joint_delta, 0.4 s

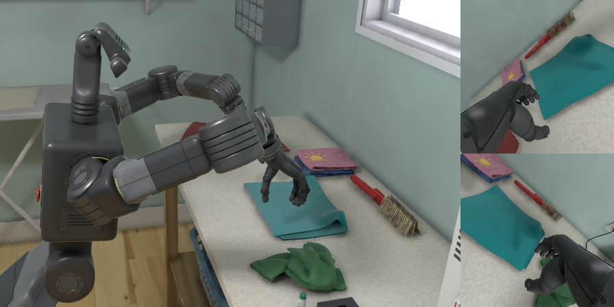R joints 135 33 -120 111 -93 64 -104, 494 -117 974, -12 0 -99, 99 0 -12, 60, tips 15 9 124, 21 84 126, 4 84 126, -13 85 121, -27 87 109. L joints 104 41 -82 111 71 -89 69, 497 132 973, -12 0 -99, -99 1 12, 60, tips 15 -9 124, 21 -84 125, 4 -84 126, -12 -85 122, -28 -87 110. Torso joints 215. Base. Camera -1 -1268 1638, 27 87 -40, 96 -28 3

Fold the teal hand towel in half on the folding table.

R455468473537451471585499t500500500i499499500m500500500l499500500 L442531475537463531515499t500500500i500500500m500500500r500500500l500500500 T499
